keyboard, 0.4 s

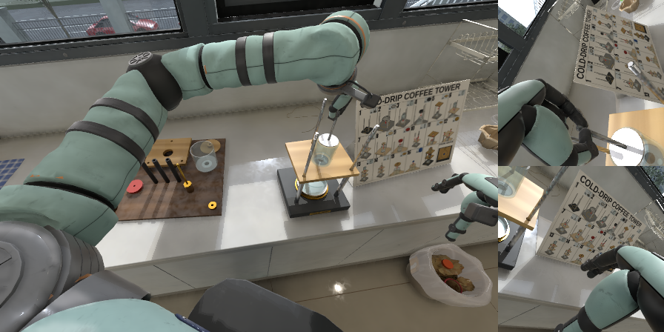R 341 330 159, 0 100 0, 38 0 93, 81, tips 13 -10 103, 18 89 104, 3 90 105. L 195 280 377, 2 100 7, -67 7 -73, 0, tips 14 -30 90, 16 -44 92, 6 -38 52. Base. Head 22 45. Camera 1384, -3 77 64, 100 4 0

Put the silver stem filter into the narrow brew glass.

L> f6
